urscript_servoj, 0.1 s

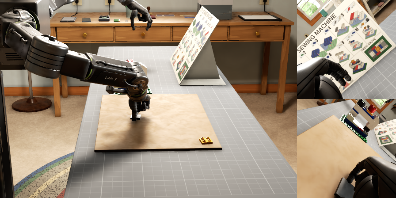R joints 85 69 -106 108 116 -44 -59, 440 -231 6, 1 3 -100, 18 98 3, 16, tips 14 18 91, 14 58 92, 5 37 55, -8 33 51, -18 33 46. L joints 121 81 -108 119 77 -69 41, 483 339 203, 0 0 -100, -100 1 0, 44, tips 13 -11 104, 20 -67 105, 5 -67 105, -9 -34 55, -18 -32 50. Torso joints 639. Base. Camera 392 -1668 565, 6 94 -32, 100 -6 0
servoj([1.4830, 1.2122, -1.8509, 1.8775, 2.0314, -0.7750, -1.0382]) # right
rq_move(203) # right
set_thumb([0.014, 0.018, 0.091]) # right
set_index([0.014, 0.058, 0.092]) # right
set_middle([0.005, 0.037, 0.055]) # right
set_ring([-0.008, 0.033, 0.051]) # right
set_little([-0.018, 0.033, 0.046]) # right
servoj([2.1141, 1.4063, -1.8891, 2.0759, 1.3474, -1.2096, 0.7094]) # left
rq_move(117) # left
set_thumb([0.013, -0.011, 0.104]) # left
set_index([0.020, -0.067, 0.105]) # left
set_middle([0.005, -0.067, 0.105]) # left
set_ring([-0.009, -0.034, 0.055]) # left
set_little([-0.018, -0.032, 0.050]) # left
set_torso([0.639])
set_base([0.000, 0.000, 0.0000])

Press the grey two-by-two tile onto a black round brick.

servoj([1.4927, 1.2137, -1.8486, 1.8945, 2.0217, -0.7781, -1.0146]) # right
rq_move(250) # right
set_thumb([0.014, 0.020, 0.090]) # right
set_index([0.015, 0.052, 0.090]) # right
set_middle([0.005, 0.037, 0.054]) # right
set_ring([-0.008, 0.033, 0.049]) # right
set_little([-0.018, 0.033, 0.044]) # right
rq_move(116) # left
set_little([-0.018, -0.033, 0.049]) # left
